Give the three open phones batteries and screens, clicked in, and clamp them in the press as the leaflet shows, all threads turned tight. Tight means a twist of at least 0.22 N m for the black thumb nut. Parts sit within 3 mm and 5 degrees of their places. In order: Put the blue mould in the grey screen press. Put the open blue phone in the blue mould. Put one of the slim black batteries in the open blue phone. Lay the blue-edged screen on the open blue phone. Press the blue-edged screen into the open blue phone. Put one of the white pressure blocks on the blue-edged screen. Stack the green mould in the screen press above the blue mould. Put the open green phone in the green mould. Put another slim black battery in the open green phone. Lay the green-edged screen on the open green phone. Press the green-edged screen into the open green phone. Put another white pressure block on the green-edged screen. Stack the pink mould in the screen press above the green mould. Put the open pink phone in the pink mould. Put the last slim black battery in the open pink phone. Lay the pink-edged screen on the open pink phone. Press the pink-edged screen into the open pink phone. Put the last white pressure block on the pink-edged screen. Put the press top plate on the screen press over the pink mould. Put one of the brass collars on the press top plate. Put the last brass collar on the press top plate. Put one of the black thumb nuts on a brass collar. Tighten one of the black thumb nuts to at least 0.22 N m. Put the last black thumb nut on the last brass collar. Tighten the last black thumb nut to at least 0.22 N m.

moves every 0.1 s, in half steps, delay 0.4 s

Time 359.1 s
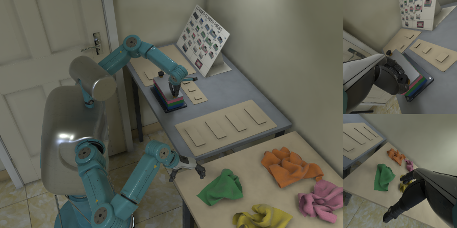C543 R508781464500600500598500520096t515488623i521606624m504606625e443765407 L497801619500600500533500406030t515476625i524430625m506430626e447739634

hold
L500500500500504500500t501491498m500503499
L499500502500510500500t501490497i499505499m500504498
L499500502500522500500t501488497m500505498e488486505
L502500501500540500500
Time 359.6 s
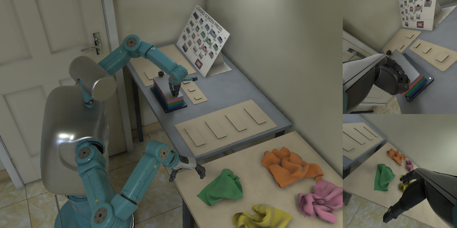C543 R508781463500600500598500520096t515488623i521606624m504606625e443765407 L497802618500600500533500406027t515474624i524431625m506432625e447739634

L501500503500572500500t500485496i500506498m500506498
L501500503500598500500
L499500502500612500500t501483495i499508498m500508498e435500568
L500500500500614500500t501480494i499508498
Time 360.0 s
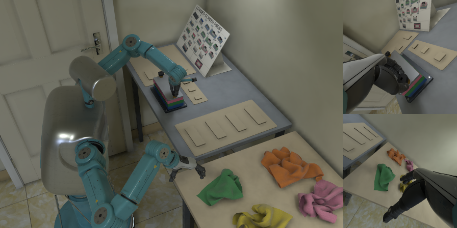C543 R508781464500600500598500520096t515488623i521606624m504606625e443765407 L497802618500600500525500403026t516473624i523432625m506432625e446738634

L500500500498614499500
L502500501498614499500i499509498e416536574
L502500501498614499500m499509497
L500500500500610500500
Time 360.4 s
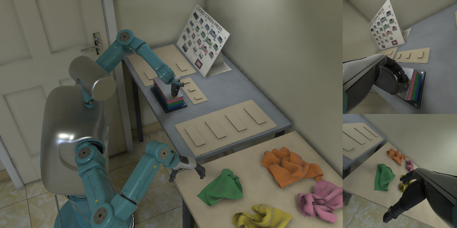C543 R508781463500600500598500520096t515488623i521606624m504606625e443765407 L497802619499600500453500412026t516473624i524432625m507432625e433738648

L500500500498602499500e449540535
L502500501498594499500
L502500501498588499500
L502500501500588500500
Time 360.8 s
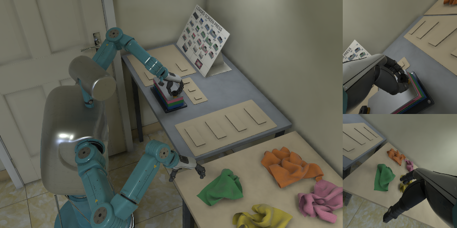C543 R508781464500600500598500520096t515488623i521606624m504606625e443765407 L497802619499600500406500465025t516473624i524432625m506432625e420744659

Re500500500 L502500501500590500500e523544503
L502500501500598500500e546552494
L500500500500608500500
L500500500502614501500
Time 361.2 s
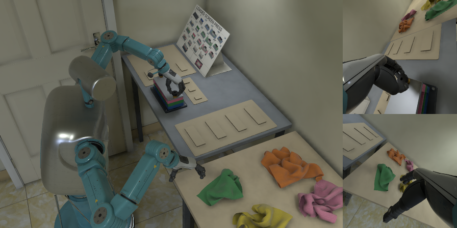C543 R508781464500600500598500520096t515488623i521606624m504606625e443765407 L497802619500600500406500534025t516473624i524432625m505433625e413752665

L501500498502616501500
L501502498502616501500
L500502500501614503500e593494426
L498500499501580503500
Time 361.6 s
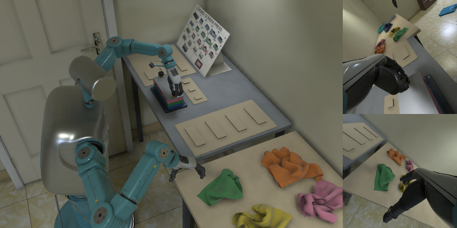C543 R508781464500600500598500520096t515488623i521606624m504606625e443765407 L497802619500600500450500587025t516473624i524432625m505433625e421760663

L498500499502536501500t499482495m501508498
L498500499
hold
Lt500484495i499508498m500507497
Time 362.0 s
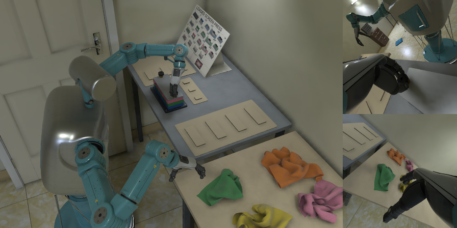C543 R508781464500600500598500520096t515488623i521606624m504606625e443765407 L497802619501600499530500595025t516473624i524432625m505433625e440762652

L500500500502498501500t500493498i500503499m500503499
L500500500502496501500t501500500i500499500m500499500
L500500500502490501500t500501500m500499500
L500500500500480500500t500501500i500498500m500498500
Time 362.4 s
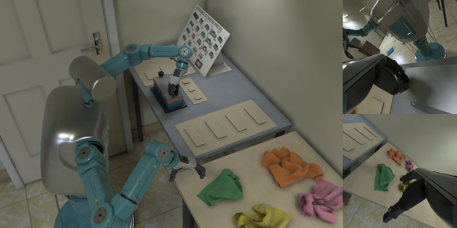C543 R508781464500600500598500520096t515488623i521606624m504606625e443765407 L497802619501600499545500589025t515473624i524432625m507433626e443761648

L500500500500466500500t500502500i500497500m500498500
L500500500500450500500t500504500i500495500m500495500e461498534
L499500502500428500500t500506500
L497500501500404500500t500504500e419494556
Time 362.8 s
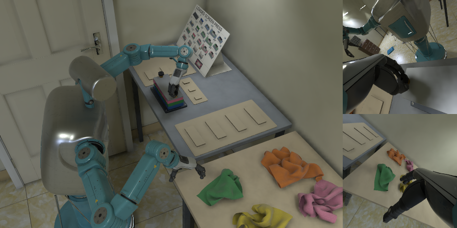C543 R508781463500600500598500520096t515488623i521606624m504606625e443765407 L497802619500600500540500592029t515475624i524431625m507431625e442761650

L497500501498392499500
L500498500498390499500
L500498500499396497500e429486530
L500500500499402497500
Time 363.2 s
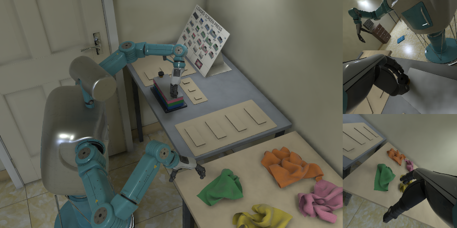C543 R508781464500600500598500520096t515488623i521606624m504606625e443765407 L498802619500600501497499600038t515480624i524426625m507426626e430761659

L498500499498406499500
L501500498498406499500e482476500
L501498498500406500500
L501498498500402500500
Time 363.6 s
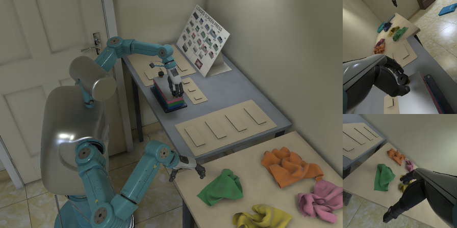C543 R508781464500600500598500520096t515488623i521606624m504606625e443765407 L497802619499600501434499576040t515481624i524426625m507426626e418759665

L500500500500396500500
L502500501501392498500e560458461
L502498501501390498500
L500498500501388498500
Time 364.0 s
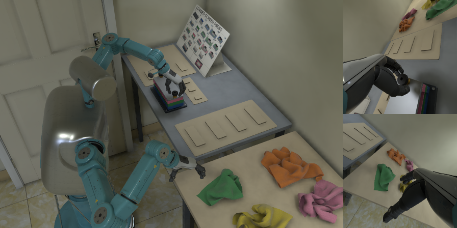C543 R508781464500600500598500520096t515488623i521606624m504606625e443765407 L497802619499600500402499517040t515481624i524426625m507426626e414754665

L500500500500386500500e582470429
L500502500501386503500
L501502498501388503500e569474420
L499502497501388503500e557468417
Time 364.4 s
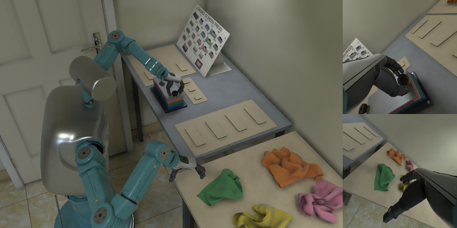C543 R508781464500600500598500520096t515488623i521606624m504606625e443765407 L497802619500600500417500444040t515481624i524426625m507426626e425747658

L498498499502394501500e546470420
L498498499502430501500e527480446
L501500498500472500500
L500500500
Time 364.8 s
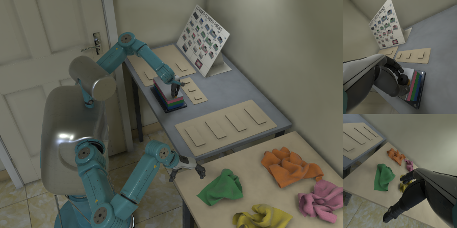C543 R508781464500600500598500520096t515488623i521606624m504606625e443765407 L498802619500600499494499400040t515481624i524426625m507426626e444740639

L500500500
Lt500497500i500501500m500503500
Lt500492500i500507500m500508500
Lt500495500i500506501m500505500
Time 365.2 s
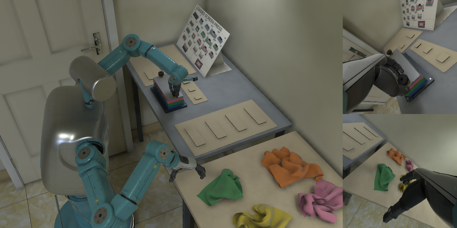C543 R508781464500600500598500520096t515488623i521606624m504606625e443765407 L497802619500600500536500407040t515481624i524426625m507426626e447737632

Lt500494499i499502500m500502499
Lt501489498i499503499m500504498
hold
Lt501490498i500504499m500505499
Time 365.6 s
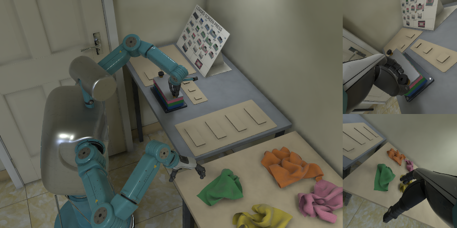C543 R508781464500600500598500520096t515488623i521606624m504606625e443765407 L497802619500600500535500406031t515476624i524430625m507431626e447737632

L499500502500502500500t501488497i500505499m499506498
L499500502500508500500t501487497m499507498
L500500500500520500500t501486496i499505499
L500500500500534500500t501484496i499506499m500507498
L499500502500564500500
L501500503500596500500i499507498e450486551
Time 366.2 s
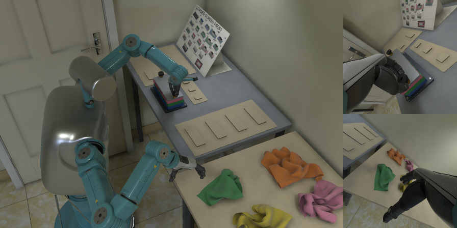C543 R508781463500600500598500520096t515488623i521606624m504606625e443765407 L497802618500600500534500406026t515474624i524432625m506432625e447737632

L501500503500612500500t500483495m500508497
L499500502500616500500t500482494i499507498
L500500500500616500500e421520577
L500500500500616500500
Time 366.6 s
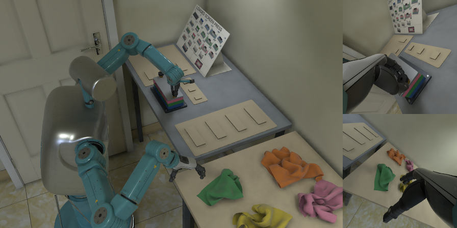C543 R508781463500600500598500520096t515488623i521606624m504606625e443765407 L497802618500600500499500400026t516473624i524432625m506433625e441735639

L500500500498614499500e419544569
L501500503497612501500
L502500501498604499500
L502500501498594499500e465532525
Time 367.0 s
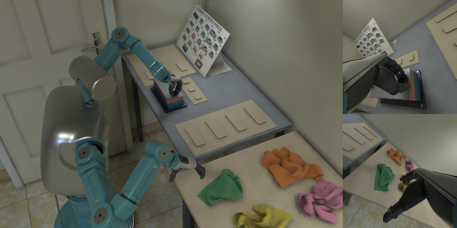C543 R508781464500600500598500520096t515488623i521606624m504606625e443765407 L497802618500600500432500427025t516473624i523432625m506433625e429737650

L502500501498590499500
L502500501500588500500e505544512
Re498500499 L502500501500588500500e521562508
L502500501500596500500e541564498
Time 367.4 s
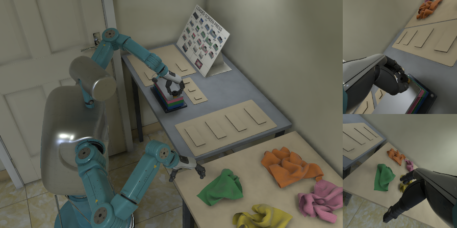C543 R508781464500600500598500520096t515488623i521606624m504606625e443765407 L497802619500600500400500506025t515473624i523432625m506433625e413748663

L502500501500608500500
L500502500499614502500
L501502498499616502500
L501500498500618500500t499483495i499508498
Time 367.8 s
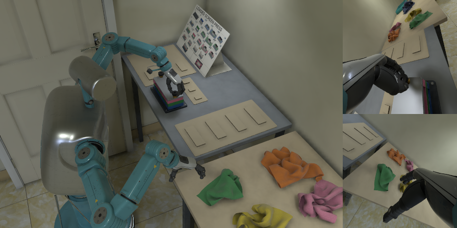C543 R508781464500600500598500520096t515488623i521606624m504606625e443765407 L497802619500600500419499558025t516473624i524432625m506433625e415756665

L501500498502618501500e597492426
L499500497501588503500
L499500497501542503500
hold
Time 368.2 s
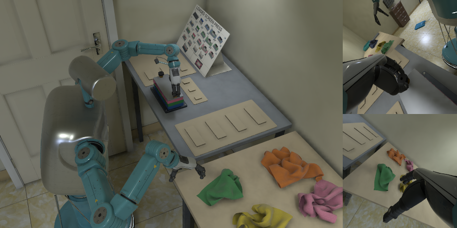C543 R508781464500600500598500520096t515488623i521606624m504606625e443764407 L497802619500600500485500599025t516472624i524432625m506433625e429763659

hold
Lt499484496
L500500500502498501500t500492498i499504499m500504499
L500500500502496501500t501500500i500499500m500499500
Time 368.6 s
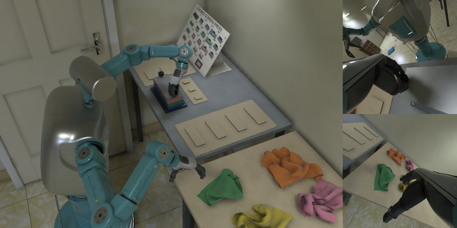C543 R508781464500600500598500520096t515488623i521606624m504606625e443765407 L497802619500600499544501590025t516473624i524432625m506433625e443762649

L500500500502488501500t500501500
L500500500500478500500t500501500i500498500m500498500
L500500500500464500500t500501500i500498500m500498500
L498500499500448500500t500503500i500497500m500497500e455492536
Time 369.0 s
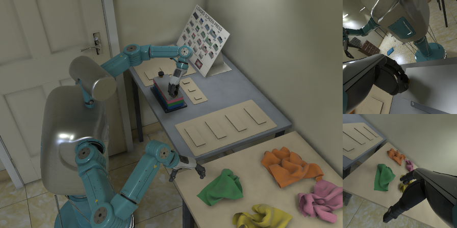C543 R508781464500600500598500520096t515488623i521606624m504606625e443765407 L497802619500600499544500590026t515473624i524432625m506433625e443762648

L498500499500422500500t500503500m500497500
L499500502500402500500t500503500i500499500
L499500502500392500500
L500498500499390497500t500502500i500499500m500499500e417490541
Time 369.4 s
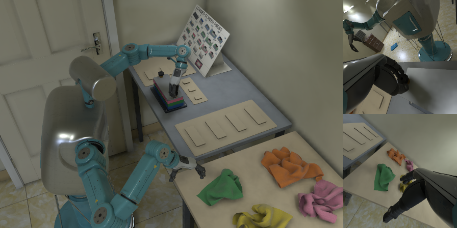C543 R508781464500600500598500520096t515488623i521606624m504606625e443765407 L498802619500600500529500596030t515475624i524430625m506430625e440762652

L498498499499394497500m500499500
L498498499498400499500
L500500500498406499500i500499500m500499500e469478509
L501500498499408497500
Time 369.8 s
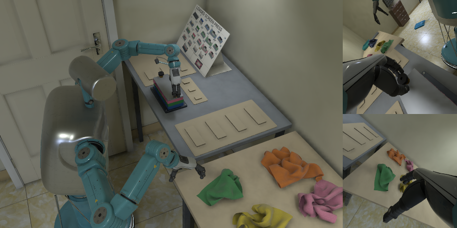C543 R508781464500600500598500520096t515488623i521606624m504606625e443764407 L497802619499600501456499590036t515479624i524428625m506427625e421760664

L501500498501406498500
L501500498500400500500
L502500501498396499500e548466470
L502498501501392498500
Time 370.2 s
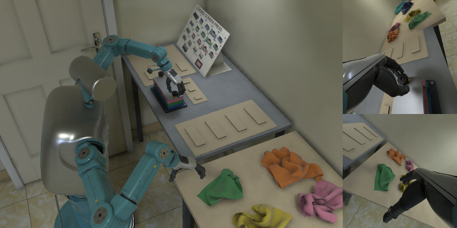C543 R508781464500600500598500520096t515488623i521606624m504606625e443765407 L497802619499600501411499546038t515480624i524427625m506426625e414757666

L500498500500390500500e576460446
L500500500500388500500
L500500500502388501500
L501500498502390501500e577472422
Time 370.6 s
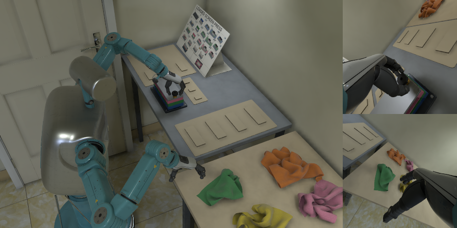C543 R508781464500600500598500520096t515488623i521606624m504606625e443765407 L497802619499600500403499477039t515480624i524426625m506426625e419752663

L499502497501390503500e562456415
L498500499501388503500e554460413
L500498500502402501500e541478431
L503500499501444498500
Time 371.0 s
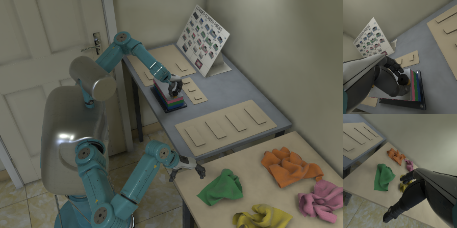C543 R508781464500600500598500520096t515488623i521606624m504606625e443765407 L497802619501600499449500414039t515480624i524426625m506426625e435745651

L500500500500482500500
L497500501
hold
Lt500497500i500503500m500503500
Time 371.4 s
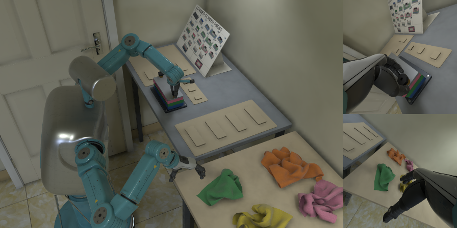C543 R508782463500600500598500520096t515488623i521606624m504606625e443764407 L498802619500600500529500404039t515480624i524426625m506426625e447738633

Lt500491500i500508500m500509500
Lt501499500i500499500m501500500
Lt501494499i500502500m500502499
Lt501488497i499504499m500504498
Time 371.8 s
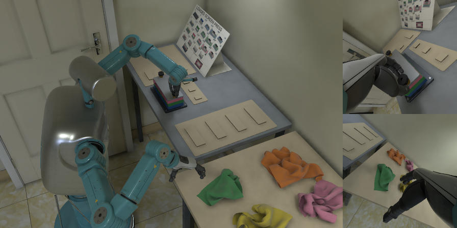C543 R508781464500600500598500520096t515488623i521606624m504606625e443764407 L497802619500600500532500405038t515479624i524427625m506426625e447739633

Lt502481495i499509498m500509497
Lm500507498
Li499507498m500507498
Lt501483495
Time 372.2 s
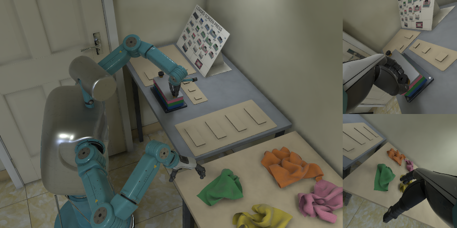C543 R508781464500600500598500520096t515488623i521606624m504606625e443764407 L497802619500600500532500405030t515475624i524430625m506430624e447739633

L501500503500504500500
L501500503500512500500i499507499
L499500502501524498500
L499500502501542498500e479488519
L501500503500574500500
L501500503499600502500e446490556
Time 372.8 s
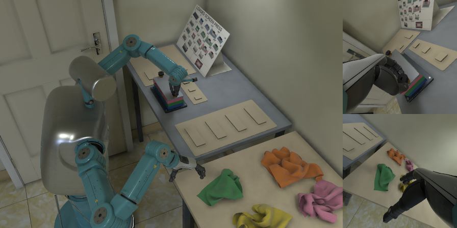C543 R508781463500600500598500520096t515488623i521606624m504606625e443764407 L497802618499600500530500405026t515473624i523432624m506432624e447739634

L501500503500614500500
L502500501500616500500e424512576
L500500500498616499500
L500500500498616499500e417538573
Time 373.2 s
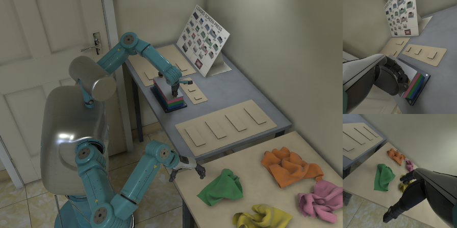C543 R508781463500600500598500520096t515488623i521606624m504606625e443764407 L497802618500600500499500400026t515473624i523432625m506432624e443737638

L500500500500614500500
L500500500500610500500
L502500501498600499500e452540534
L502500501498592499500
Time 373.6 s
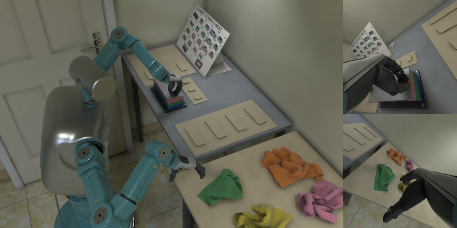C543 R508781464500600500598500520096t515488623i521606624m504606625e443764407 L497802619500600500420500441025t515473624i523432625m506433624e423741656

L500500500500590500500
L500500500500588500500e508542511
Re500496500 L503500499500590500500e527554504
L500502500500598500500
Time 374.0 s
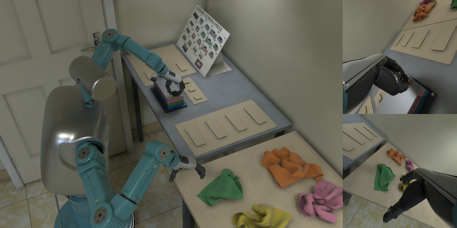C543 R508781464500600500598500520096t515488623i521606624m504606625e443765407 L497802619500600500400499504025t515473623i523432625m506432624e414748663

L500502500500608500500
L501502498500614500500
L501502498500616500500
L501502498502616501500
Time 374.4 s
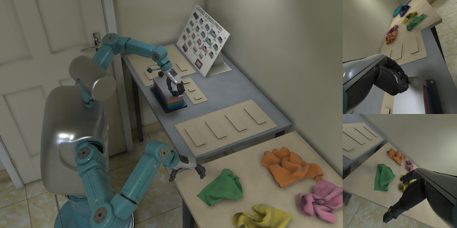C543 R508781464500600500598500520096t515488623i521606624m504606625e443764407 L497802619500600500423499564025t515473624i523432625m506432624e415757665

L499502497502612501500e592494427
L498500499502574501500
L498500499502530501500
L498500499
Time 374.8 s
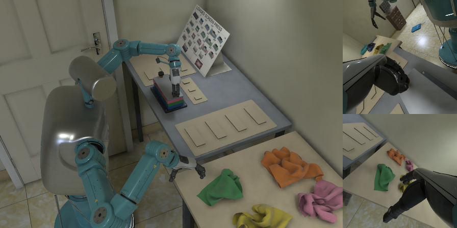C543 R508781464500600500598500520096t515488623i521606624m504606625e443764407 L497802619500600500492500600025t515473623i523432625m506432624e431762658

hold
Lt501486497i500506499m500505499
Lt500495499i500502500m500502500
L498500499503496499500t500501500i500499500m500499500
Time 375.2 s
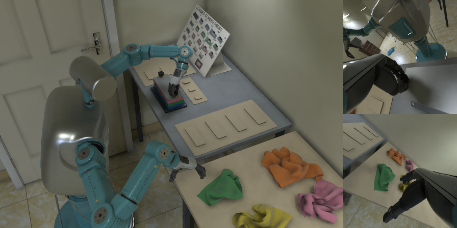C543 R508781464500600500598500520096t515488623i521606624m504606625e443764407 L497802619500600498545501589025t515473623i523432625m506433624e443761648

L500500500503488499500
L500500500502478501500t500501500i500498500m500498500
L499500502502464501500t500501500i500497500m500497500e472494524
L499500502502448501500t500503500i500496500m500497500
L499500502500424500500i500498500
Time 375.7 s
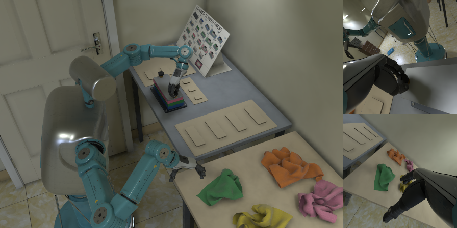C543 R508781464500600500598500520096t515488623i521606624m504606625e443764407 L497802618500600499544501590028t515475624i524432625m506432625e443761649

L500500500501404498500e420492554
L499500502501394498500t500502500i500499500m500499500
L498498499498390499500m500498500
L500500500498396499500t500502500
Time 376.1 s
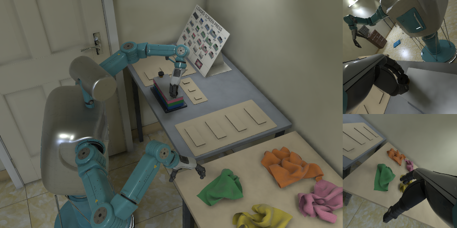C543 R508781464500600500598500520096t515488623i521606624m504606625e443764407 L497802619500600500520500598033t515477624i524428625m506429625e437761653

L500500500499404497500i500499500e449480517
L500500500499408497500
L499498497498408499500
L501500498500406500500
